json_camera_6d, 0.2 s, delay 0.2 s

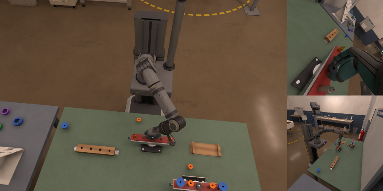R 49 231 1034, 0 55 84, -99 -12 8, 23, tips 9 21 104, 18 56 105, 3 57 104. Base. Camera 1109, 1 -54 -84
{"arm": {"position": [0.049, 0.231, 1.034], "rotation": [-0.146, 0.828, -0.541, -0.989, -0.123, 0.080], "gripper": 0.023, "thumb": [0.009, 0.021, 0.104], "index": [0.018, 0.056, 0.105], "middle": [0.003, 0.057, 0.104]}, "base": [0.000, 0.000, 0.000]}

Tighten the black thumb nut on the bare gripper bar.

{"arm": {"position": [0.048, 0.231, 1.033], "rotation": [-0.239, 0.813, -0.531, -0.971, -0.207, 0.120], "gripper": 0.027, "thumb": [0.010, 0.018, 0.104], "index": [0.018, 0.059, 0.106], "middle": [0.003, 0.059, 0.105]}, "base": [0.000, 0.000, -0.001]}
